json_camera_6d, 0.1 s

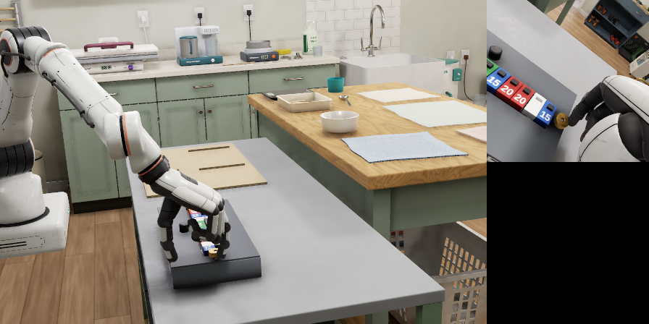R -98 186 1277, 0 96 26, 98 -5 20, 51, tips 22 19 176, 21 120 178, 9 62 105, -14 57 94, -30 55 85. Base. Camera 605, -5 -96 -27
{"arm": {"position": [-0.098, 0.186, 1.277], "rotation": [-0.208, -0.258, 0.944, 0.978, -0.051, 0.201], "gripper": 0.051, "thumb": [0.022, 0.019, 0.176], "index": [0.021, 0.120, 0.178], "middle": [0.009, 0.062, 0.105], "ring": [-0.014, 0.057, 0.094], "little": [-0.030, 0.055, 0.085]}, "base": [0.000, 0.000, 0.000]}

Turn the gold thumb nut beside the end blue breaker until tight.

{"arm": {"position": [-0.115, 0.186, 1.277], "rotation": [-0.210, -0.259, 0.943, 0.978, -0.048, 0.204], "gripper": 0.047, "thumb": [0.022, 0.019, 0.176], "index": [0.022, 0.111, 0.178], "middle": [0.009, 0.062, 0.105], "ring": [-0.014, 0.057, 0.094], "little": [-0.029, 0.055, 0.085]}, "base": [0.000, 0.000, 0.000]}
